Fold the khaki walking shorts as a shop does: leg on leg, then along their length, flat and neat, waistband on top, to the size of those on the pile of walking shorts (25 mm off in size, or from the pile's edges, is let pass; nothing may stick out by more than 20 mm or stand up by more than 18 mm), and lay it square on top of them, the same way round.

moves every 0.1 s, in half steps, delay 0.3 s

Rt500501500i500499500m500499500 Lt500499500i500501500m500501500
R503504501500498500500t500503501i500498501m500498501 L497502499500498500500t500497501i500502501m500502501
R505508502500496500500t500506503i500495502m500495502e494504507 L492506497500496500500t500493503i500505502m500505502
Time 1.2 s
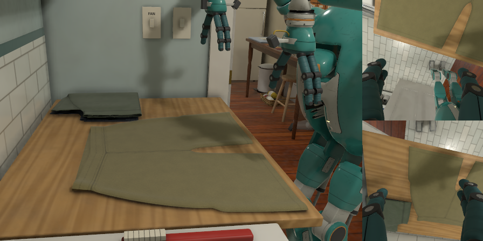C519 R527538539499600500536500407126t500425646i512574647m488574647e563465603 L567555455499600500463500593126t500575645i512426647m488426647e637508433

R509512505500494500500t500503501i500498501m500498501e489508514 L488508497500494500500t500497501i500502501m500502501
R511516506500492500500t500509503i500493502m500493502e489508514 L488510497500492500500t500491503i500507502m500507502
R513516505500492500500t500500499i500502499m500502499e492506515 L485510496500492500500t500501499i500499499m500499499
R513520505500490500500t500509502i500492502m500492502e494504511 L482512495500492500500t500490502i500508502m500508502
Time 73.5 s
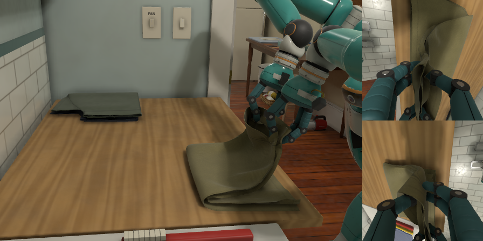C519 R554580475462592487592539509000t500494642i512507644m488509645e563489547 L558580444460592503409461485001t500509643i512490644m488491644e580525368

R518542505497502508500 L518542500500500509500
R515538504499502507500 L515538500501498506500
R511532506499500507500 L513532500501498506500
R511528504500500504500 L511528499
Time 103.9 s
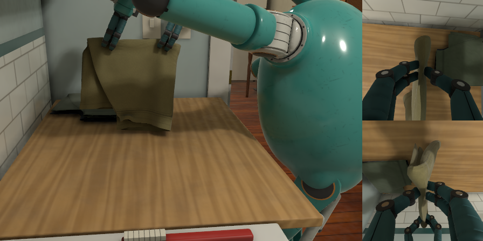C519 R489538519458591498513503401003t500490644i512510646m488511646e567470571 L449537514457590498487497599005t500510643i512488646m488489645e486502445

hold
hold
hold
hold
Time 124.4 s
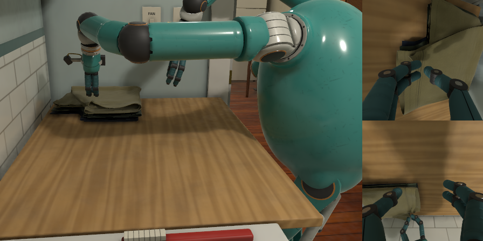C519 R494565534470596500513504401075t500453645i512545646m488545647e561479581 L429580541490594534488465593004t500511646i512490647m488490647e477530461

L500504504
L499506507
L497508508
L497510508
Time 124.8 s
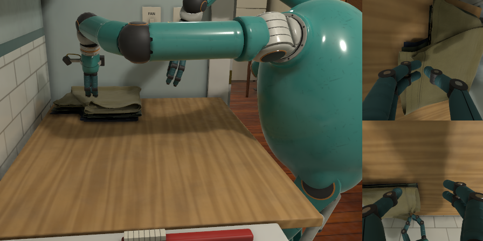C519 R494565534470596500513504401075t500453645i512545646m488545647e561479581 L428580540490594533488466593004t500511646i512490647m488490647e477530460

L497514508
L499514507
L498516505
L499516503
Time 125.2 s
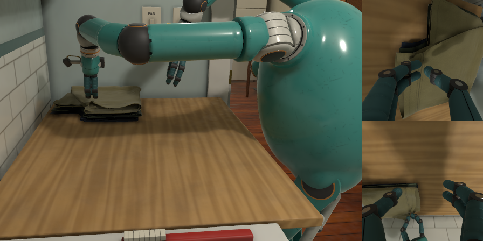C519 R494565534470596500513504401075t500453645i512545646m488545647e561479580 L428582542490594533488466593004t500511646i512490647m488490647e476531462

L500516500
L499516498
L501514497
L502514495
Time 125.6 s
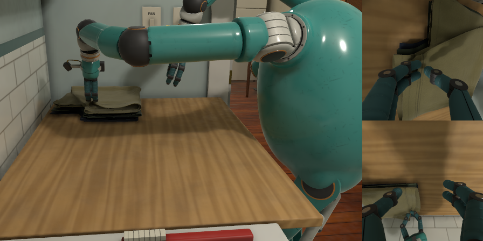C519 R494565534470596500513504401075t500453645i512545646m488545647e561479580 L427585543490594533488466593004t500511646i512490647m488490647e476532463

L501514493
L501514493
L501510493
L499508494
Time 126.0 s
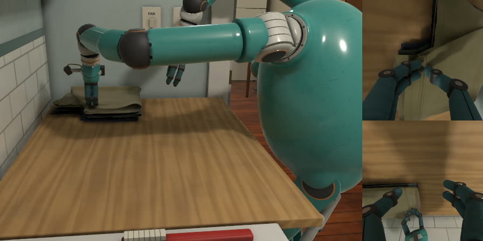C519 R494565534470596500513504401075t500453645i512545646m488545647e561479580 L427588542490594533488466593004t500511646i512490647m488490647e477534463

L500506496
hold
L499502498m500499500
hold
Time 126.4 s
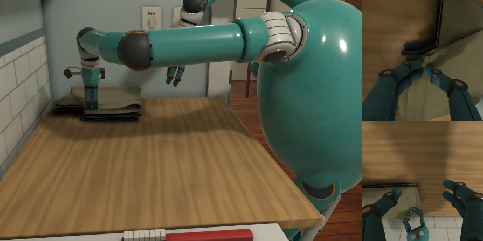C519 R494565534470596500513504401075t500453645i512545646m488545647e561479581 L428590541490594533488465593003t500511646i512491646m488491647e477534461

Li500498501
Lm500497501
Lt500500499i500497501
Lm500497501
Lm500497501
L500504500i500497501
L499506498i500496501m500497501
L501508497m500496501
L501508497i500496502
Li500497501m500497501
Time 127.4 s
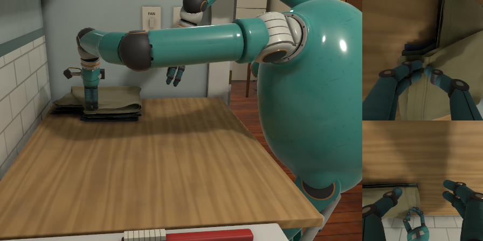C519 R494565534470596500513504401075t500453645i512545646m488545647e561479581 L428591541490594533488466593003t500511645i512491646m488491646e477535461

Lt500497499i500501500m500501500
Lt500494497i500503499m500503499
Lt500492497i500504499m500504499
hold
Lt500495498
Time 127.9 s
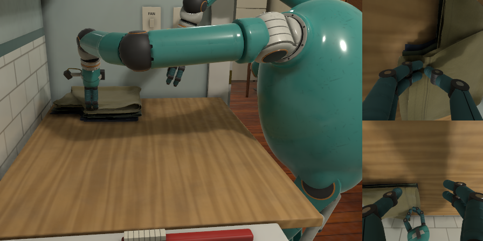C519 R494565534470596500513504401075t500453645i512545646m488545647e561479581 L428591541490594533488465593001t500511645i512493645m488493645e477535461

Lt500497499
Lt500499500i500499501m500499501
L500502500t500500501i500497501m500498501
L500490500t500501501i500497502m500497502
L500478500
L499468498
L499462498
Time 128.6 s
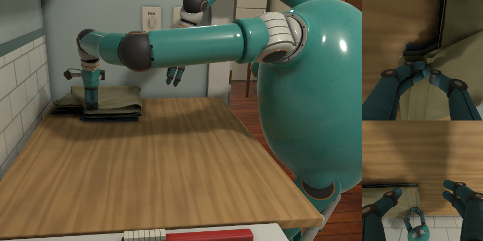C519 R494565534470596500513504401075t500453645i512545646m488545647e561479580 L428591540490594533488466593000t500508644i512496644m488496644e477535461

L501460497498500501500i500499500m500499500
L503462496496500502500t500502500i500497500m500497500
L506462493495500503500t500503500i500496500m500496500
L509462491493500503500t500503501
